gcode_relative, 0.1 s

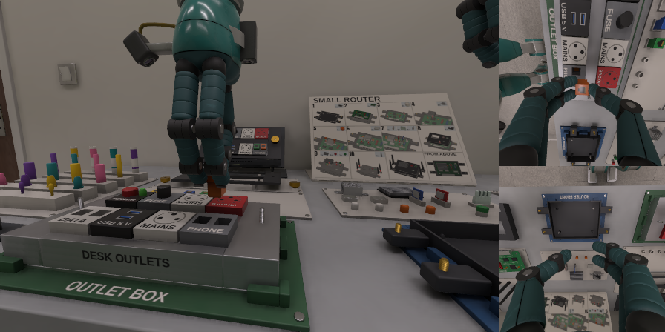R 414 -231 216, 0 0 -100, 0 100 0, 30, tips 0 -24 146, 12 23 147, -12 23 147. L 386 67 98, 0 0 -100, 100 -4 0, 15, tips 0 17 145, 12 -14 146, -12 -15 146. Base. Camera 184 10 133, 98 11 -16, 11 -99 0

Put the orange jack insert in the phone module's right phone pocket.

T1 G91 G1 X0.0 Y0.0 Z0.0 A0.0 B0.0 C0.0 S30.8
T2 G91 G1 X-3.8 Y-3.3 Z-4.9 A0.1 B0.1 C0.0 S0.1
